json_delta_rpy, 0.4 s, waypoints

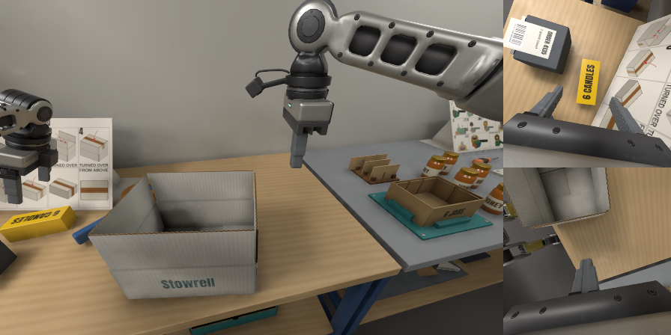R 447 -91 254, 0 0 -100, 100 3 0, 0. L 508 557 149, -11 40 -91, 97 25 -1, 86. Base. Camera 130 -1 423, 87 -1 -50, -1 -100 0

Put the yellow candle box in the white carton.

{"right": {"position": {"x": 0.3, "y": 0.0, "z": -0.2}}, "left": {"position": {"x": -3.0, "y": 39.8, "z": -107.8}, "rotation": {"roll": -0.1, "pitch": -0.4, "yaw": 4.6}}}
